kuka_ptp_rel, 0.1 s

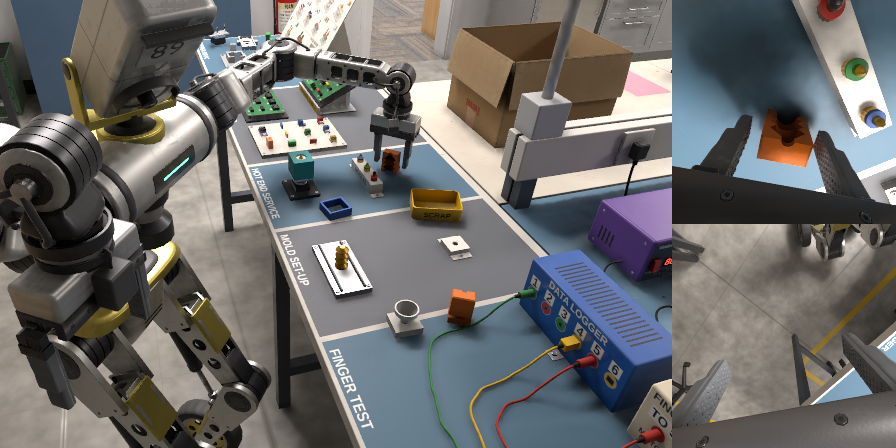R joints 23 134 -1 111 137 -97 14, 268 -381 288, 0 0 -100, 0 100 0, 110. L joints 122 90 -123 89 -90 89 -96, 356 546 33, 0 0 -100, -100 9 0, 62. Torso joints 375. Base. Camera 588 -675 723, -23 78 -59, 95 32 4

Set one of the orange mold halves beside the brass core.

L: PTP_REL {A1 -0.09, A2 -0.12, A3 -0.02, A4 -0.49, A5 0.58, A6 0.02, A7 -0.39}
L: GRIP(31.2)
